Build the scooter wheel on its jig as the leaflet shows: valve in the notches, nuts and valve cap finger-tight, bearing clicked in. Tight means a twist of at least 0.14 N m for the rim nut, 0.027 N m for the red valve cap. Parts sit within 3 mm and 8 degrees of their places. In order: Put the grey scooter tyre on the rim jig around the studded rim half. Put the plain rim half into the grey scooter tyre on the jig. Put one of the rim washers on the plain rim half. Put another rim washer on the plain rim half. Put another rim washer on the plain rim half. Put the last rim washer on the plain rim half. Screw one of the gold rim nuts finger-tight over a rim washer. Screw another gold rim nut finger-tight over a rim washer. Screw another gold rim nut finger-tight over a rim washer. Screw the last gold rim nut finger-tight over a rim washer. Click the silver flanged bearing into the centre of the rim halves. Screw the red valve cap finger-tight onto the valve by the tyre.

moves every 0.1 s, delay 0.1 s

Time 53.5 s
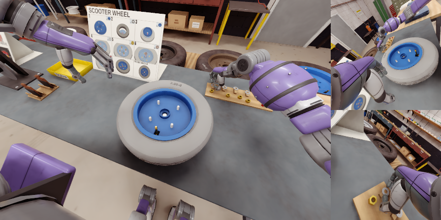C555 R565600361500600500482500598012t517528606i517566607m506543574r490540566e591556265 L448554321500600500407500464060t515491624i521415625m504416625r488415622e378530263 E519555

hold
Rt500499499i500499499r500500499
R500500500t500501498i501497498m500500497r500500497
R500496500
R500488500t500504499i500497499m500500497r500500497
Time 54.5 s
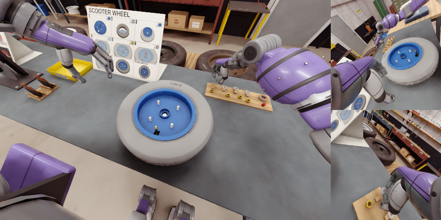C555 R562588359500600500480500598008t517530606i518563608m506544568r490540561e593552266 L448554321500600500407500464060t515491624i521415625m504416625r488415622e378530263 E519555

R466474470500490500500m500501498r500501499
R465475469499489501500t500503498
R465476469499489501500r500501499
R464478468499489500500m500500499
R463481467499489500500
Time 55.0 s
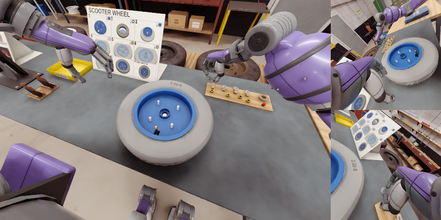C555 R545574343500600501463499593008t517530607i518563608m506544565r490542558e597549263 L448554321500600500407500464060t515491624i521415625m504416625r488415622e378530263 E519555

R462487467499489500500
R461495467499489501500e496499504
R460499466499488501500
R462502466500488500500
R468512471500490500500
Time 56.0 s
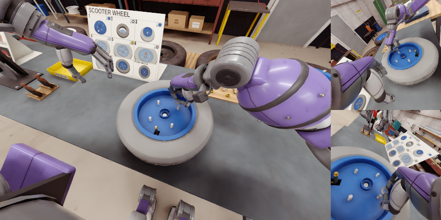C555 R514581316500600500436500577008t517530607i518563608m506544565r490542558e592556264 L448554321500600500407500464060t515491624i521415625m504416625r488415622e378530263 E519555

R500503500m500500502
hold
hold
R502500500
R503501500
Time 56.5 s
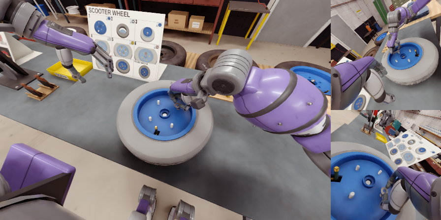C555 R514584315500600500436500577008t518530606i518563608m506544567r490541560e593558263 L448554321500600500407500464060t515491624i521415625m504416625r488415622e378530263 E519555

R503502500
R502502500
R501503500
R500503500
R500504500
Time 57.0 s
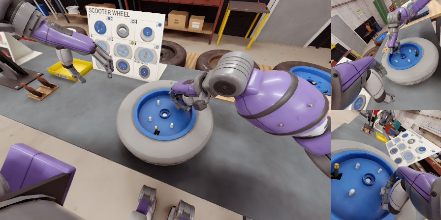C555 R515585315500600500436500577008t518530606i518563608m506544567r490541560e593558262 L448554321500600500407500464060t515491624i521415625m504416625r488415622e378530263 E519555

R500505500
R500505500
R500506500
R500506500
R500506500
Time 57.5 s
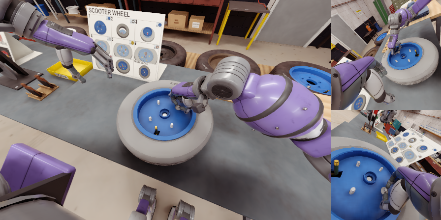C555 R515588315500600500436500577008t518530606i518563608m506544567r490541560e593560261 L448554321500600500407500464060t515491624i521415625m504416625r488415622e378530263 E519555

hold
hold
hold
Ri500498499
Rt501500500i500499500
R500501500500500501500t500499500i500501500
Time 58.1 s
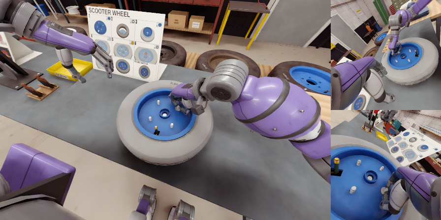C555 R515589315500600500436500577008t518530606i518563608m506544567r490541560e593560260 L448554321500600500407500464060t515491624i521415625m504416625r488415622e378530263 E519555

Rt500498500i500502500
Rt499497500i500503500
Rt500496500i500504500
Rt500497500
Rt500498500
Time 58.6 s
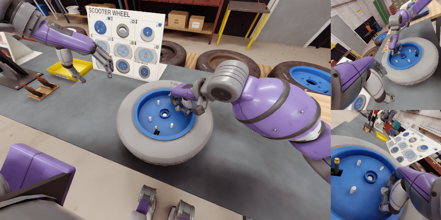C555 R515589315499600500436499577014t517527606i518566608m506544567r490541560e593561260 L448554321500600500407500464060t515491624i521415625m504416625r488415622e378530263 E519555

hold
hold
R500494500
R500484500
R500471501i500501500m500500501r500500501e502482509
R500461500i499501500m500499504r500499504
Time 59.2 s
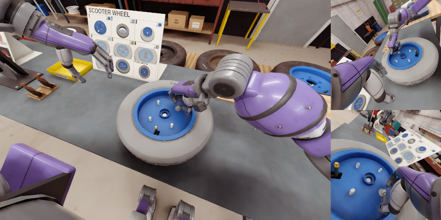C555 R515584315499600500436500577015t517525606i518567608m506544568r490541560e593559261 L448554321500600500407500464060t515491624i521415625m504416625r488415622e378530263 E519555

R508459505500501500500m500499505r500499505
R521469514500504500500m500500505
R533481521500508500500m500500503r500500502
R540492525500509500500r500500501
R543500528500510500500r500500501
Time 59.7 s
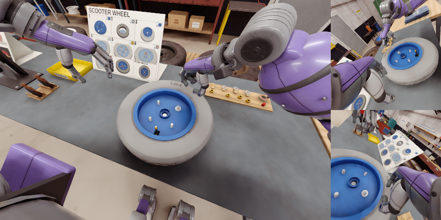C555 R525568322499600500442499581015t517525606i517568608m506543574r490540565e596549263 L448554321500600500407500464060t515491624i521415625m504416625r488415622e378530263 E519555

R543503529500510500500
R543507528500510500500
R542512527500510500500
R542516527500510499500
R540518526500510499500
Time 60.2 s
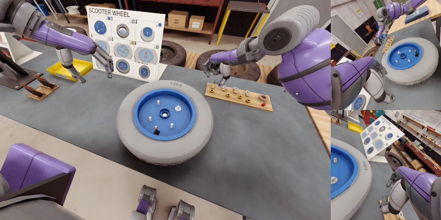C555 R549572337499600500458500591015t517525606i517568608m506543574r490540566e601548259 L448554321500600500407500464060t515491624i521415625m504416625r488415622e378530263 E519555

R539518525501509500500e502501498
R539518526501509500500
R540518526501510499500
R539519526501510499500
R531523521501507500500
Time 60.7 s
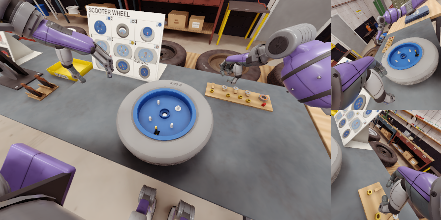C555 R571582351499600500475500597015t517525606i517568608m506543574r490540566e601549259 L448553320500600500407500464060t515491624i521415625m504416625r488415622e378530263 E519555

R520529514501505500500
R510527507
R502516502500501499500
R500506500
hold
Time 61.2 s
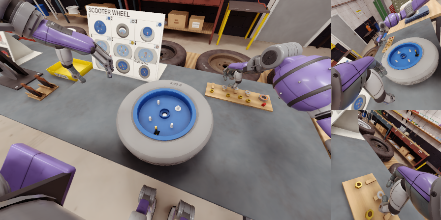C555 R579593357499600500481500598015t517525606i517568608m506543574r490540566e598553260 L448553321500600500407500464060t515491624i521415625m504416625r488415622e378530263 E519555

hold
hold
R500506500
R499512500
R499514500
R500511500
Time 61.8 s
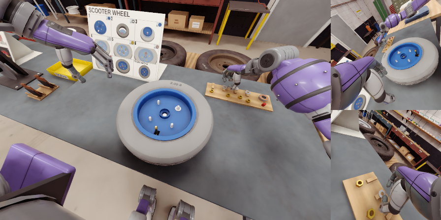C555 R578596357500600500481500598015t517525606i517568608m506543574r490540566e597554260 L448554321500600500407500464060t515491624i521415625m504416625r488415622e378530263 E519555

R500508500
R500506500
hold
R500501500
hold
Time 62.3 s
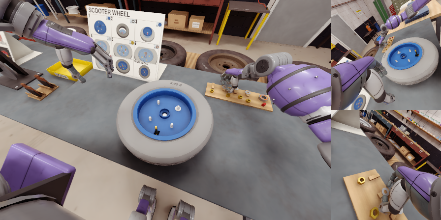C555 R578600357499600500481500598015t517525606i517568608m506543574r490540566e597556260 L448554321500600500407500464060t515491624i521415625m504416625r488415622e378530263 E519555

hold
Rt500505500i500495500
hold
Ri501495500
Rt500502500i501495500
Rt500499500i500499500
Rt500499499i500498499
Rt500502498i500497498m500500497r500500497
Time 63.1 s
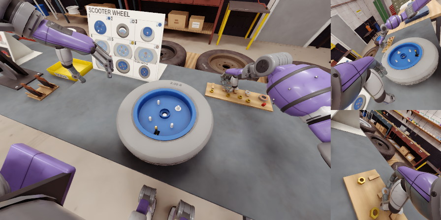C555 R578600357499600500481500598009t518529607i518563608m506543574r490540566e597556260 L448554321500600500407500464060t515491624i521415625m504416625r488415622e378530263 E519555

hold
R500498500t500504499i500496499m500500497r500500497
R500493500t500502499i501496499m500500497r500500497
R500483500i501497500m500500497
R499473500m500500497r500501498e505486502
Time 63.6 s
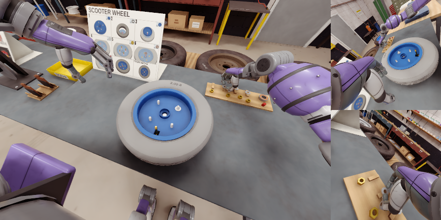C555 R578598356500600500481500598008t518530606i518562608m506543570r490540561e597556260 L448554321500600500407500464060t515491624i521415625m504416625r488415622e378530263 E519555

R491468496500503500500
R477469491500508500500
R465474486500512500500
R460478483500515500500
R456480481499516500500i500497498
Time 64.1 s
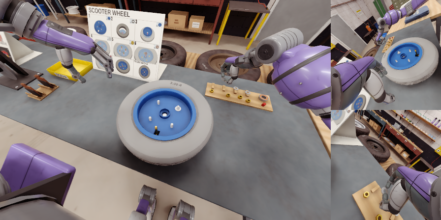C555 R567583352500600501495499600008t518530606i518563608m506543567r490541560e599551260 L448554321500600500407500464060t515491624i521415625m504416625r488415622e378530263 E519555

R456481481499516500500i500496498
R455480481500516500500t500503499i501495497m500501499r500501499
R456480482500516500500i501494498r500501498e479492521
R454481481499516500500m500501498
R453484480499516500500
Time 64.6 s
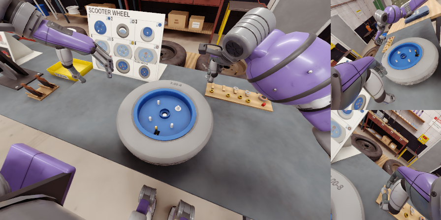C555 R544572342500600501525499597008t518530607i518562608m506544566r490542559e592549267 L448554321500600500407500464060t515491624i521415625m504416625r488415622e378530263 E519555

R453489480499516500500r500500499e466490525
R451494480499517500500e466480525
R451498480499517500500e463475524
R451500480499517500500e460468522
R451500479499517501500e459458519
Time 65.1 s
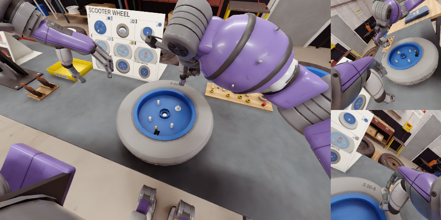C555 R518568331500600501554499584008t518530607i518562609m506545565r490542558e574541280 L448554321500600500407500464060t515491624i521415625m504416625r488415622e378530263 E519555

R452500479499518501500e455455515
R458506482500516500500e455465510
R466517486500512500500e463480505
R479528491499508501500e474498503
R491534496e490511501
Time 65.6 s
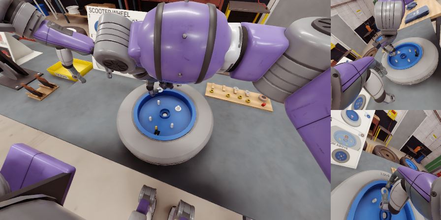C555 R496574322500600501575499567008t518530607i518562609m506545565r490542557e552523287 L448554321500600500407500464060t515491624i521415625m504416625r488415622e378530263 E519555

R499529500
R500517500
R500507500500500500500t499502499i500496498m500500501r500500501
Rr500500502
R500500500m500499502r500499502
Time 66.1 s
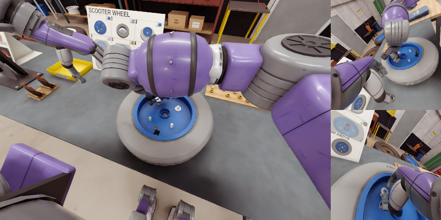C555 R495584321500600500576500565008t518530607i518562608m506545566r490542558e549528288 L448554321500600500407500464060t515491624i521415625m504416625r488415622e378530263 E519555

hold
hold
R500501500
R501502499
R502503499
R501503500
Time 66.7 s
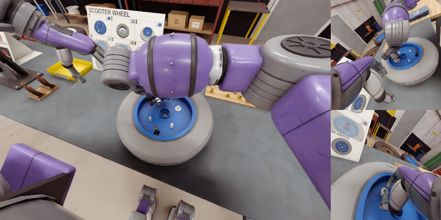C555 R496584321500600500576500565008t518530607i518562608m506544567r490541560e549528288 L448554321500600500407500464060t515491624i521415625m504416625r488415622e378530263 E519555

R500503500
R500503500
R500504500
R500505500
R500505499
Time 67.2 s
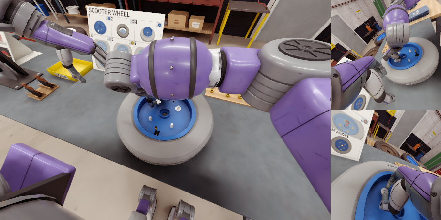C555 R496586321500600500576500565008t518530607i518562608m506544567r490541560e549529288 L448554321500600500407500464060t515491624i521415625m504416625r488415622e378530263 E519555

R500505500
R500506500
R500506500
hold
hold
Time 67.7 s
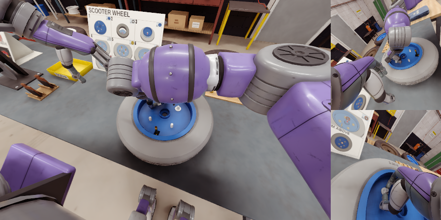C555 R496589321500600500576500565008t518530607i518562608m506544567r490541560e549531288 L448554321500600500407500464060t515491624i521415625m504416625r488415622e378530263 E519555

hold
Rt500501499i500498499
Rt499500500i500499500
Rt500499500i500501500
Rt500498500i500502500
Rt500497500i499503500
Rt500496500i499506500m500500503r500499503
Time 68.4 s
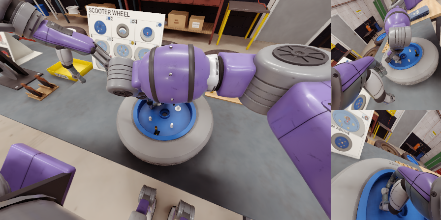C555 R496589321500600500576500565010t517528607i518563608m506544567r490541560e549531288 L448554321500600500407500464060t515491624i521415625m504416625r488415622e378530263 E519555

Rt500498499m500500505r500499505
Ri500503499m500500505
Rm500500504r500500503
Rr500500502
R500494500
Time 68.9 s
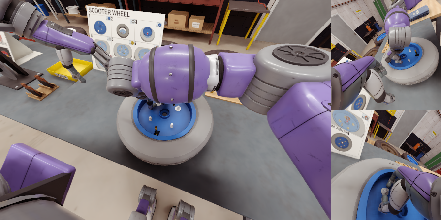C555 R496589321500600500576500565015t518526606i517568608m506543573r490540565e549531288 L448554321500600500407500464060t515491624i521415625m504416625r488415622e378530263 E519555

R500483500
R500470500e503482500
R501459500e501469500
R510460503500497500500e512462497
R525468509500492500500m500500501
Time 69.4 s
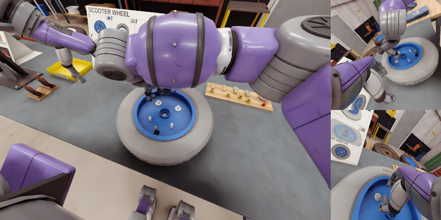C555 R496574321500600500575500566015t518526606i517568608m506543574r490540566e549523287 L448553320500600500407500464060t515491624i521415625m504416625r488415622e378530263 E519555

R538481514500488500500e542476489
R547494516500486500500e548481486
R550498517500485500500e553490482
R550500517500484500500e552497479
R549500517500484500500e550506477
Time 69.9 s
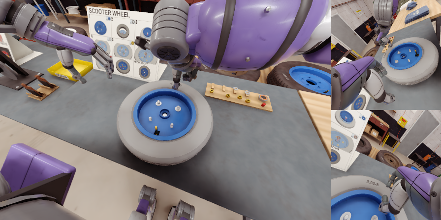C555 R519568329500600500557500582015t518526606i517568608m506543575r490540566e572512281 L448554321500600500407500464060t515491624i521415625m504416625r488415622e378530263 E519555

R549501518500485500500
R549505517500485500500
R550510517500485500500
R550513517500485500500
R548514517501486500500
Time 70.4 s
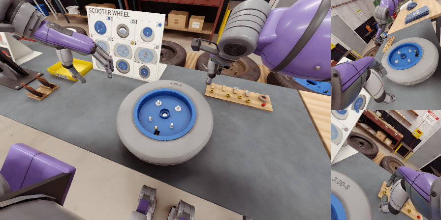C555 R546571338500600500531501595015t518526606i517568608m506543575r490540566e596516268 L448554321500600500407500464060t515491624i521415625m504416625r488415622e378530263 E519555

R547514516501486500500e521510479
R547515516500485500500e517507481
R547514516500485500500
R549515517501485500500
R548516516501485500500
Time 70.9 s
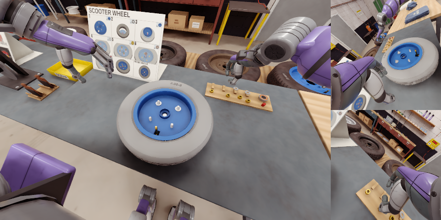C555 R572579347500600499504501600015t518526606i517568608m506543575r490540566e606522257 L448554321500600500407500464060t515491624i521415625m504416625r488415622e378530263 E519555

R548516516500485499500
R539520514500488499500
R525527509501492500500
R514527505501495500500
R505516502
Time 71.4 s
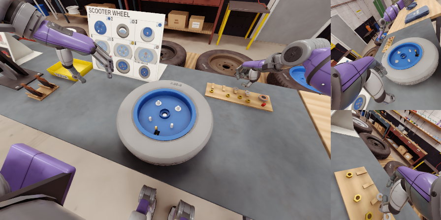C555 R592591354499600500482500598015t518526606i517568608m506543575r490540566e606532257 L448554321500600500407500464060t515491624i521415625m504416625r488415622e378530263 E519555

R500505500
R499501500
hold
hold
hold
R500506500500500499500
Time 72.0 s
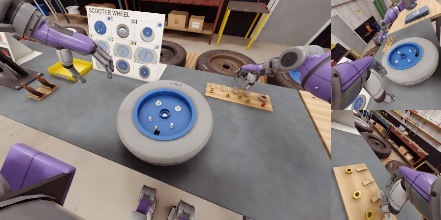C555 R592593354499600500481500598015t518526606i517568608m506543575r490540566e605534258 L448554321500600500407500464060t515491624i521415625m504416625r488415622e378530263 E519555

R500512500
R499514500
R500512500e499502501
R500509500
R500506500
